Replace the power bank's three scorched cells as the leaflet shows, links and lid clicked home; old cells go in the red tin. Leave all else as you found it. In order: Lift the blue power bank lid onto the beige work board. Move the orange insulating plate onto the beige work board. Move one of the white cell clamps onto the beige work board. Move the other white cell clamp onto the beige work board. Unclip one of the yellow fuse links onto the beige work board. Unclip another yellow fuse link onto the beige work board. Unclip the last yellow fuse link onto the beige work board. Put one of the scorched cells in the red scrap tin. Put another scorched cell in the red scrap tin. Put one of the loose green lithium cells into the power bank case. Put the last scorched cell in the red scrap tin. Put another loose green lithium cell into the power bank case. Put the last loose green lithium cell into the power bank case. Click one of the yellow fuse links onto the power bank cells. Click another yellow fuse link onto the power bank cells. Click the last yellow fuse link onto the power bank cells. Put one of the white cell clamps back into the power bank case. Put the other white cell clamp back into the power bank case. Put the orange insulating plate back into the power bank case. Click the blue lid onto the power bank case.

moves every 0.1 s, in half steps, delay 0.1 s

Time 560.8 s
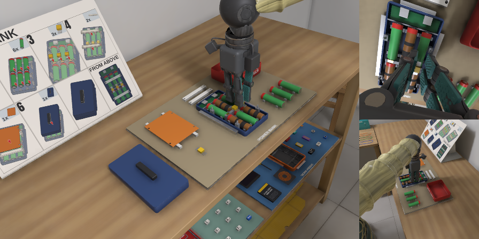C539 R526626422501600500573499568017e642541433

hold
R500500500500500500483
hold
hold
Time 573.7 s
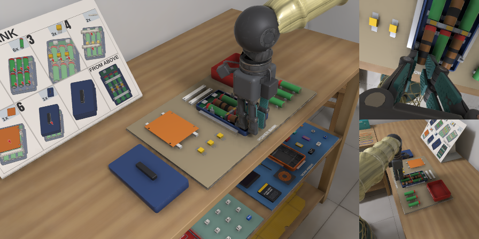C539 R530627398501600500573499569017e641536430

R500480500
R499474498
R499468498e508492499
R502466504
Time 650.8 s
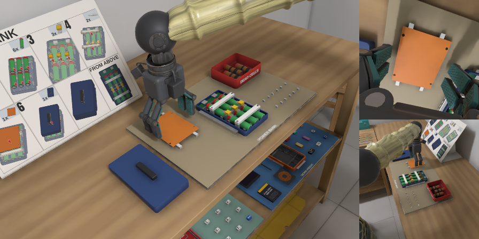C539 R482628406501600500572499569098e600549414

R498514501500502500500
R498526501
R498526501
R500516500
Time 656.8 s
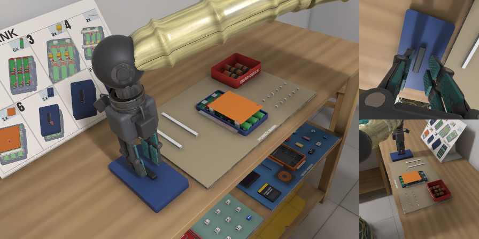C539 R469622369501600500572499569030e584544397

hold
R498514501
R498526501
R498528501
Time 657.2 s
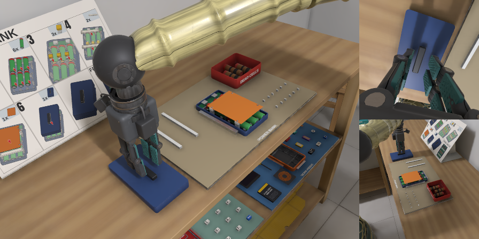C539 R469625369501600500572499569030e584545397

R500520500
R500512500
R500508500
hold
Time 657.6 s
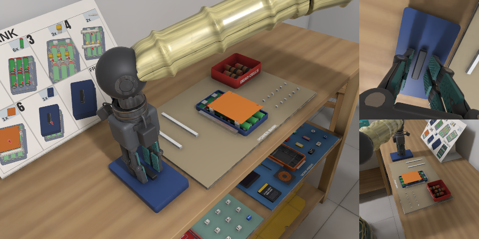C539 R469629369501600500572499569030e583546397

hold
R500500500500502500470
R500500500e502506506
hold
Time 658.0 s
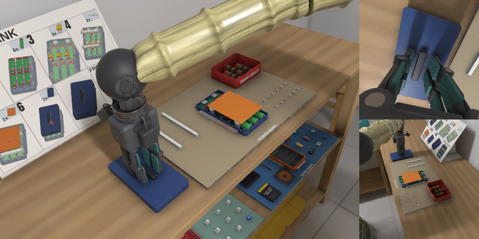C539 R469629369501600500573499568014e583547397

hold
hold
hold
R500490500
R503480501
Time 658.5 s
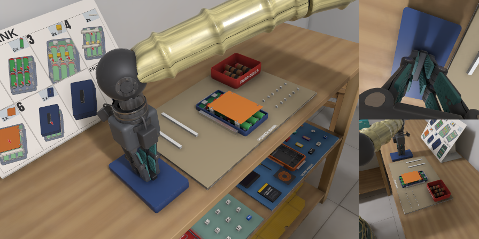C539 R469629369501600500573499568013e583547397

R510468509
R522462521
R541460542e547476535
R558464556e564476549
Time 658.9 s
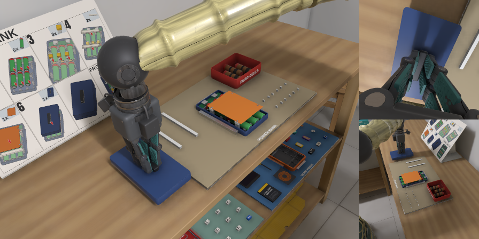C539 R472622373501600500573499568013e589542401

R568472565498498501500e570478555
R571480566e572480553
R571486568e573484550
R570488571e572488548
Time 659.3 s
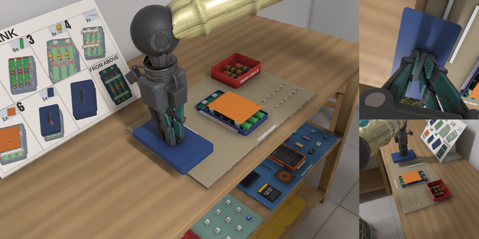C539 R489616388500600500572500569013e606537413

R570492571e573490546
R572496570e571492542
R571498568e572496539
R571498568e572498537
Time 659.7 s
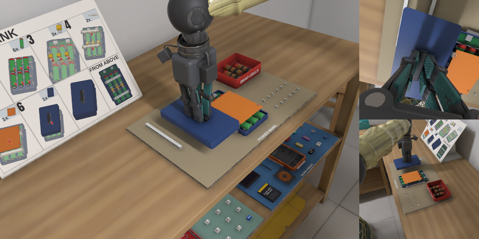C539 R505615403500600500572500569013e622535422

R569502567e570500534
R561506559e562502529
R547510546e545506520
R530512531e529506514
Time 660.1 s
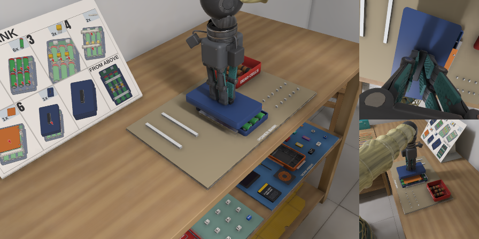C539 R517616415500600500572500569013e636536428

R514508514e511504506
R503502503
hold
hold
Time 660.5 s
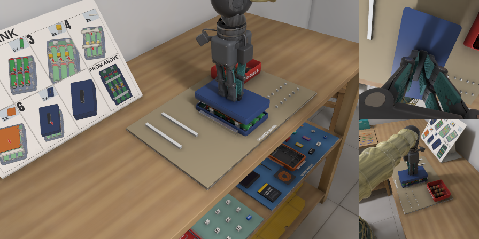C539 R520618418500600500572500569013e638536429

R499510503
R499522503
R498526501
R500520500
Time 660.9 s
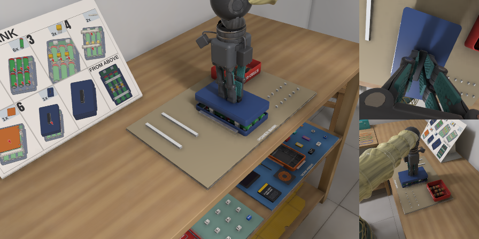C539 R520621418501600500572500569013e637538430

R500516500e495512504
R500516500e498512505
R500516500e495510504
R500522500
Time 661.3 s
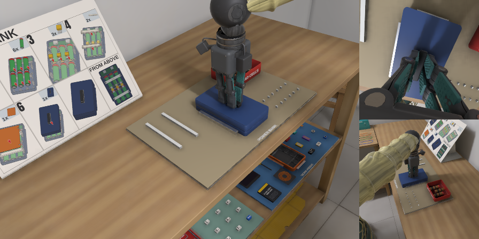C539 R520623418501600500572500569013e637539430

R500522500500500500500
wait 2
R500512500
R498504501500500500521
R498502501
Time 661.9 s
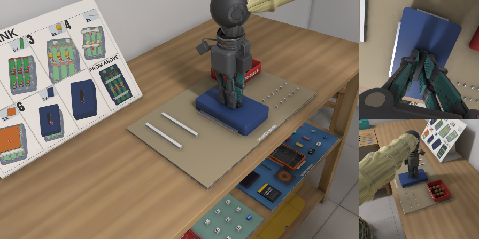C539 R520623418501600500572500569013e636539430

hold
hold
hold
hold
R499496498
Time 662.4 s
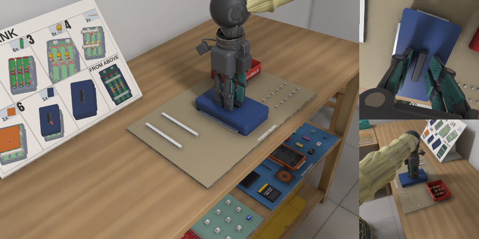C539 R520624418501600500572500569034e636539430

R499486498
R502472499500500500540e506492498
R505454496500500500540e511484495
R510440492500500500540e514474492
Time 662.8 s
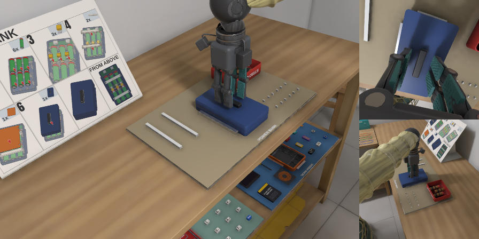C539 R520618418501600500572500569060e638537429

R521428476500500500540e525460487
R533428465500500500536e534456488
R536444466e533464491
R527466471e524476495
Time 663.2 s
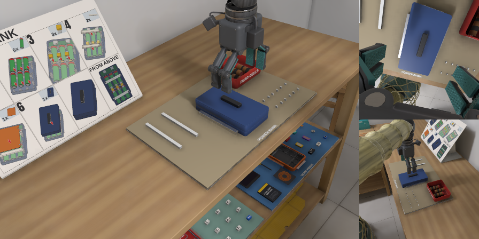C539 R527603411500600500572500569112e644528427

R515486483
hold
hold
hold
